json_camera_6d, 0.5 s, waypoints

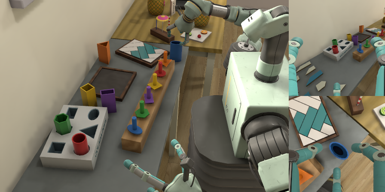R 168 -302 1605, -23 39 89, 97 14 19, 67, tips 0 -41 146, 36 21 146, -36 21 147. L 21 178 793, -59 -38 71, 71 -66 23, 142, tips 0 82 147, 71 -41 147, -71 -41 147. Base. Camera 943, -2 -77 -64
{"right": {"position": [0.168, -0.302, 1.605], "rotation": [0.054, -0.909, 0.414, 0.971, 0.145, 0.190], "gripper": 0.067, "thumb": [0.000, -0.041, 0.146], "index": [0.036, 0.021, 0.146], "middle": [-0.036, 0.021, 0.147]}, "left": {"position": [0.021, 0.178, 0.793], "rotation": [-0.383, -0.642, -0.665, 0.711, -0.664, 0.232], "gripper": 0.142, "thumb": [0.000, 0.082, 0.147], "index": [0.071, -0.041, 0.147], "middle": [-0.071, -0.041, 0.147]}, "base": [0.000, 0.000, 0.000]}

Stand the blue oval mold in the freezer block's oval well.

{"right": {"position": [0.161, -0.266, 1.647], "rotation": [0.047, -0.905, 0.422, 0.971, 0.141, 0.194], "gripper": 0.068, "thumb": [0.000, -0.041, 0.146], "index": [0.036, 0.021, 0.146], "middle": [-0.036, 0.021, 0.147]}, "left": {"position": [0.021, 0.178, 0.793], "rotation": [-0.382, -0.641, -0.665, 0.711, -0.664, 0.232], "gripper": 0.142, "thumb": [0.000, 0.082, 0.147], "index": [0.071, -0.041, 0.147], "middle": [-0.071, -0.041, 0.147]}, "base": [0.000, 0.000, 0.000]}
